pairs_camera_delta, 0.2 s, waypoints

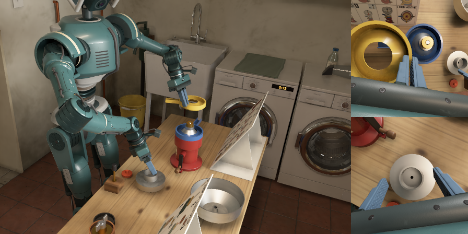R -99 191 1395, 35 77 53, 28 45 -85, 90. L 45 -60 1540, 29 93 20, -57 34 -75, 5. Base. Camera 914, 7 -89 -46

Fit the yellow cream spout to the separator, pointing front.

R: position x=+0 y=+0 z=+0 rotation rx=+0.0 ry=+0.0 rz=+0.1 | L: position x=-13 y=+24 z=-44 rotation rx=-0.6 ry=+8.4 rz=+4.4 grip=-5 | base forward=+0 left=+0 turn_left=+0.0
